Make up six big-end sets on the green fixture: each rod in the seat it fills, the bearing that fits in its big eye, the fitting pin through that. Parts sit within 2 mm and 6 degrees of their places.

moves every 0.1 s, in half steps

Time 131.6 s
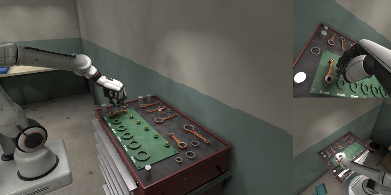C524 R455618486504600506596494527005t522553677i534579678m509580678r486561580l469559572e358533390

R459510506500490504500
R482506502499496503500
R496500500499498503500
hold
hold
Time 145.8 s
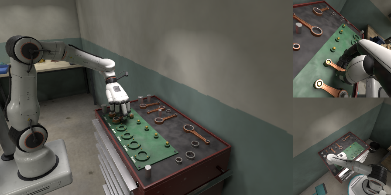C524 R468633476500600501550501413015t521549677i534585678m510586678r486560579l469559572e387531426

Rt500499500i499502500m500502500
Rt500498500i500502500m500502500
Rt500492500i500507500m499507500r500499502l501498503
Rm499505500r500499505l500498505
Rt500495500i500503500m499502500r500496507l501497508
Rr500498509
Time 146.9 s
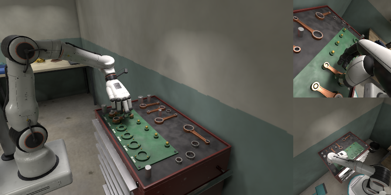C524 R470627473500600501558501418032t521540677i534593678m509593678r486557593l469556583e384530421

R544482442499454498500
R547494435499450498500l500499501
R547498435501450497500
R548498437501450497500
R548498437501448497500
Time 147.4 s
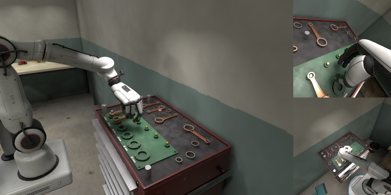C524 R483624457498600501588502453033t521539677i533593678m509593678r486557594l470555584e373529409

R546498438501450497500
R545498439502452496500
R542498446502458496500
R538496451501462494500
R534498456500466496500
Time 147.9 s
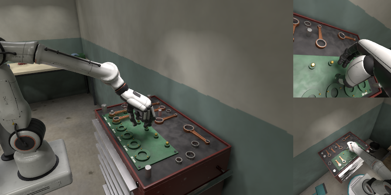C524 R495624442498600501600502495033t521539677i533593678m509593678r486557594l470555584e369529409

R532498457501468497500
R531498459501470497500
R531500462501472497500
R529500463501472497500
R530500460502470499500
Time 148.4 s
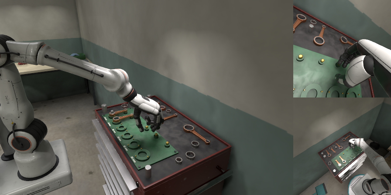C524 R504624432499600500597501525033t521539677i533593678m509593678r486557594l470555584e375529411

R532498457502466499500
R534500456502464499500
R539500450500460500500
R545500444500454500500
R549500439502450499500
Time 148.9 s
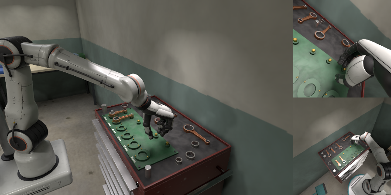C524 R514624419500600500581500559033t521539677i533593678m509593678r486557594l470555584e393530408

R548500437502450499500
R548500437500450500500
R548500437501450502500
R548504437501448502500
R549508439500448500500
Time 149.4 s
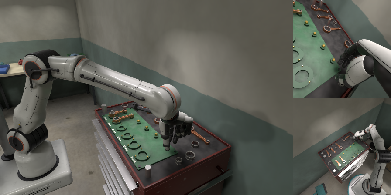C524 R528624402500600501544499590033t521539677i533593678m509593678r486557594l470555584e420542398

R541518449498456501500
R528528461499468503500
R514528477499482503500
R504520491498494501500
R498510501
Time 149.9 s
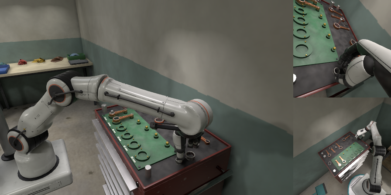C524 R535630393499600501520499598033t521539677i533593678m509593678r486557594l470555584e437556391

R497504502
hold
hold
hold
R497504502
R496512505497500499500
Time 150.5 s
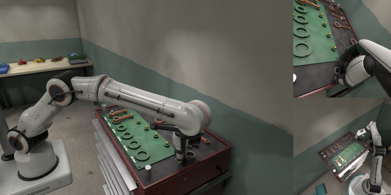C524 R535631393499600501520499598033t521539677i533593678m509593678r486557594l470555584e437556391

R496516505
R497516502
R497514499
R496510500
R496504500
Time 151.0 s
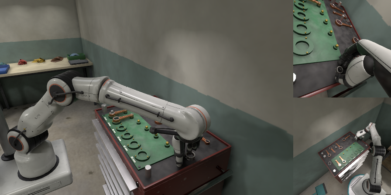C524 R535636394499600500520500598033t521539677i533593678m509593678r486557594l470555584e437556391

hold
hold
Rt500506500i500495500m500495500
hold
Rt500506500i500495500m500494500
Rt500505500i500495500m500494500
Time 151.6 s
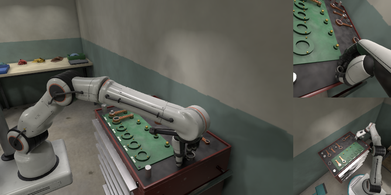C524 R535636394500600500520500598023t521544677i533589678m509589678r486557594l470555584e437556391

Rt500500499i500495500m500499500
Rt500503499i500499500m499498499
Rt501508498i500499499m499497498r500500498l501500499
Rt501513497i499498499m500495498r500500496l501501496
R498498501t501510498r500500496
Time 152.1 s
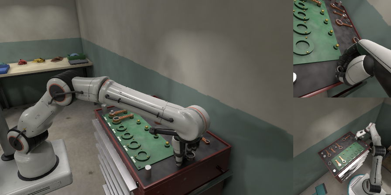C524 R535636394500600500520500598020t521546677i534587678m509587678r486557592l470556583e437556391

Ri499496499r500500496l501501496
Rr500500496l501501497
Rr500500496l501501497
Rr499501496l500501497
R497484502r499501496l500501497
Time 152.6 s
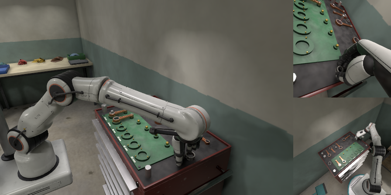C524 R535636394500600500520500598020t521546677i533587678m509587678r486557586l470557577e437556391

R493460504
R478438518r500501496l500501497
R458428542498500501500
R439442561
R428470573497498502500t500510497i499495498m499495498r500502498l500501499
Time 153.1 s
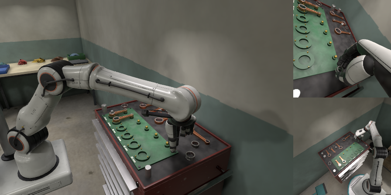C524 R527622402500600499520501598020t521546677i533587678m509587678r486558581l469559573e427547396

R422492579497498502500t500511497i499494498m499494498
R421498582497500502500t500512497r499502499
R422496579497500502500
R421496577498500504500
R420498580
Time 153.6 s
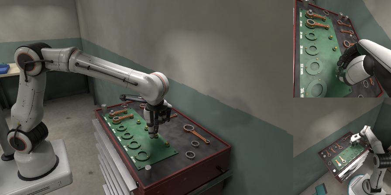C524 R506621423498600494520506598019t521547677i533587678m508587678r485560580l469560572e406534407

R424498578499500503500
R422498579497500502500
R422498579
R422498579499500503500
R423498576499500503500
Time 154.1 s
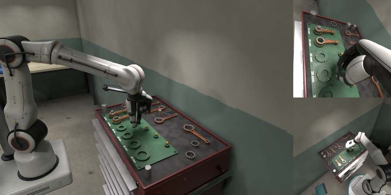C524 R485622444497600491520509598019t521547677i533587678m508587678r485560580l469560572e386529411

R423498576498500501500
R422500579498500501500
R425506577499500503500
R426512574499500503500
R441512560499500503500
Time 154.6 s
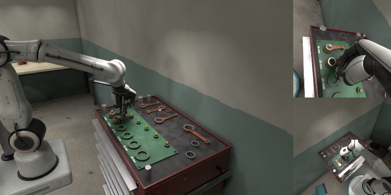C524 R465623465496599488520513597019t521547677i533587678m508587678r485560580l469560572e371529410

R459510540
R481506519
R494502506
Rt501509498i499495499r500501499
Rt501508498i499496499m500495498
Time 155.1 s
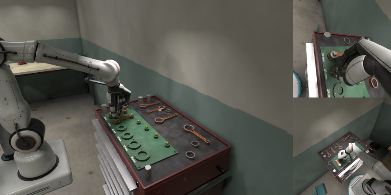C524 R459625471495599488520513597019t521546677i533587678m508587678r485561580l469560572e369529408

hold
hold
hold
R502500496
hold
hold
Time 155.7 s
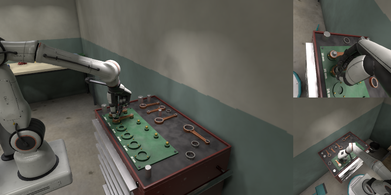C524 R459625471495599488520512597020t521546677i533587678m509587678r486561579l469560572e369529408

R500498500
hold
R500500500
R499506498
R497510499
R500510500
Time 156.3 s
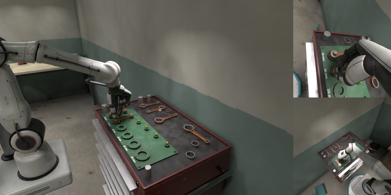C524 R459627471495599488520513597020t521546677i533587678m509587678r486561579l469560572e370529409

R500508500
R500506500502500499500
R498502501506500499500
R499500498511500498500
R499502494514500496500
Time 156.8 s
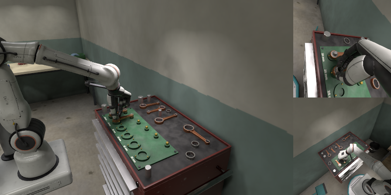C524 R459628471496600494520507598020t521546677i533587678m509587678r486561579l469560572e369529409

R499504491514500496500
R499502491512500497500
hold
Rt500510497i500495498
Rt500509498i500496499m500496499
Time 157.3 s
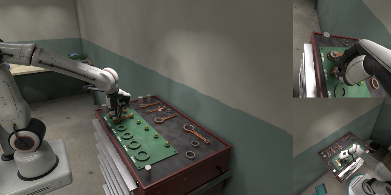C524 R459628471498600501520500598019t521546677i534586678m509586678r486561579l469560572e367529408

hold
Rt500506498i499497499m500497499
Rt500502499i500499499m500499499
Rt500499500i500501500m500501500
Rt500499500
